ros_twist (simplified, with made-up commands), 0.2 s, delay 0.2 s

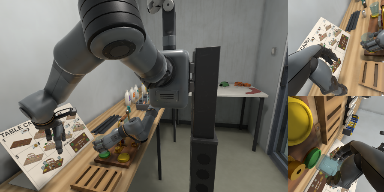R 401 147 98, 87 -27 -42, 26 96 -10, 45, tips 18 14 124, 26 76 124, 6 76 125, -15 74 121. L 439 348 230, 0 0 -100, -71 71 0, 72, tips 17 -2 123, 28 -90 125, 6 -91 124, -13 -40 66. Base. Camera -45 722 545, 30 -91 -27, -95 -29 -6

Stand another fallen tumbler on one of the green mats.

right_twist: {linear: {x: -0.010, y: -0.004, z: -0.029}, angular: {x: 0.01, y: 0.05, z: 0.00}}
right_gripper: {position: 0.031}
right_thumb: {thumb_x: 0.000, thumb_y: 0.000, thumb_z: 0.000}
right_index: {index_x: 0.000, index_y: 0.000, index_z: 0.000}
right_middle: {middle_x: 0.000, middle_y: 0.000, middle_z: 0.000}
right_ring: {ring_x: 0.000, ring_y: 0.000, ring_z: 0.000}
left_twist: {linear: {x: 0.000, y: 0.000, z: 0.000}, angular: {x: 0.00, y: 0.00, z: 0.00}}
left_gripper: {position: 0.073}
left_thumb: {thumb_x: 0.000, thumb_y: 0.000, thumb_z: 0.000}
left_index: {index_x: 0.000, index_y: 0.000, index_z: 0.000}
left_middle: {middle_x: 0.000, middle_y: 0.000, middle_z: 0.000}
left_ring: {ring_x: 0.000, ring_y: 0.000, ring_z: 0.000}
cmd_vel: {linear: {x: 0.000, y: 0.000}, angular: {z: 0.00}}
